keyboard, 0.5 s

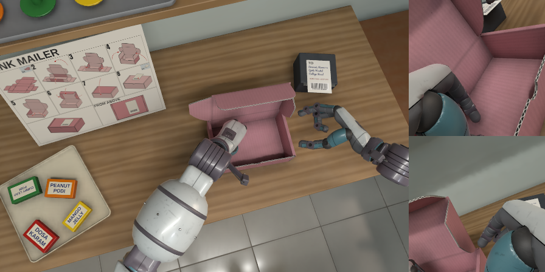R 300 871 281, -82 57 5, 6 0 100, 46, tips 21 13 154, 21 105 154, 8 54 93. L 97 984 260, 0 100 1, -45 1 -89, 11, tips 21 -36 153, 23 -81 155, 9 -54 93. Camera 1007, 2 96 28, 100 -2 0

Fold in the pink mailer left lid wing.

R> d1 s2 q1 x1 index 0 -2 0 L> r2 x2 index 1 -1 0
